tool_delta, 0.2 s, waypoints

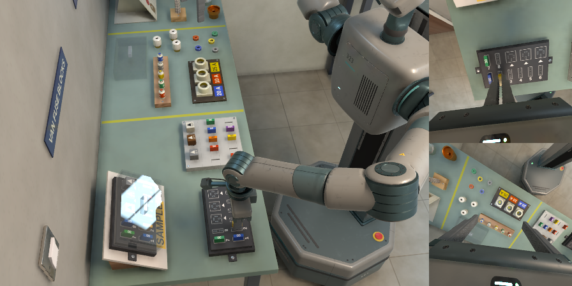R -83 875 1328, 0 100 0, 46 0 -89, 128. L 59 1107 613, 0 100 0, -11 0 99, 8. Camera 1174, 0 77 63, 100 1 0

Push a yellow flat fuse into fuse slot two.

R500500500500500500500 L499499511500500500492
